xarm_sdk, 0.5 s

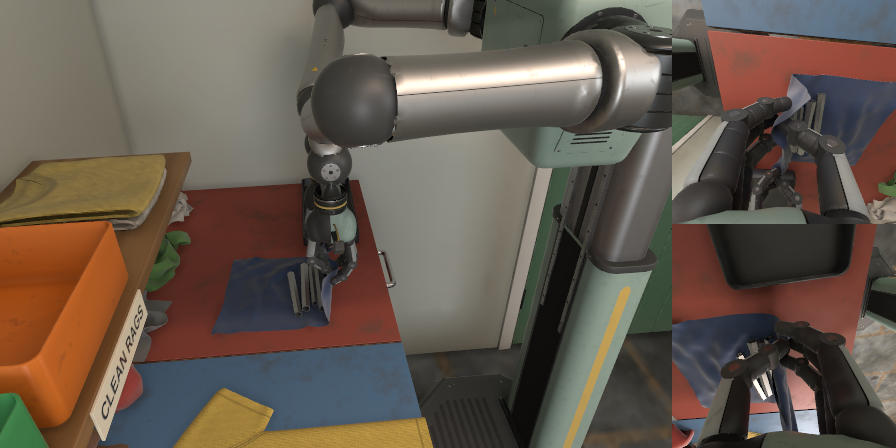R 441 -137 870, 0 1 -100, -100 5 0, 0, tips 0 -3 142, 23 0 143, 0 12 147, -23 1 143. L 441 38 909, 1 1 -100, 100 1 1, 0, tips 0 0 141, 23 -1 143, 0 -14 148, -23 -1 144. Base. Camera 477 799 1511, -5 -84 -54, -100 8 -3
right.set_servo_cartesian([440.8, -137.4, 869.6, 179.9, 0.3, -93.1])
right.set_gripper_position(0)
right.move_thumb(0.0, -2.9, 141.7)
right.move_index(23.0, -0.2, 143.0)
right.move_middle(0.0, 12.4, 147.4)
right.move_ring(-23.0, 0.7, 143.5)
left.set_servo_cartesian([441.0, 37.5, 908.6, 179.4, -0.4, 90.5])
left.set_gripper_position(0)
left.move_thumb(0.0, 0.3, 140.7)
left.move_index(23.0, -0.9, 143.1)
left.move_middle(0.0, -13.7, 147.9)
left.move_ring(-23.0, -1.3, 143.7)
base.move(0.0, 0.0, 0.0)

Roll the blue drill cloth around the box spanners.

right.set_servo_cartesian([455.6, -138.5, 872.9, 180.0, 0.2, -93.2])
right.move_thumb(0.0, 6.1, 136.7)
right.move_index(23.0, 0.5, 143.1)
right.move_middle(0.0, 0.1, 143.0)
right.move_ring(-23.0, 0.1, 142.7)
left.set_servo_cartesian([467.1, 36.0, 912.9, 179.4, -0.3, 90.5])
left.move_thumb(0.0, -7.2, 136.7)
left.move_index(23.0, -0.9, 142.6)
left.move_middle(0.0, -0.1, 142.7)
left.move_ring(-23.0, -0.6, 143.4)
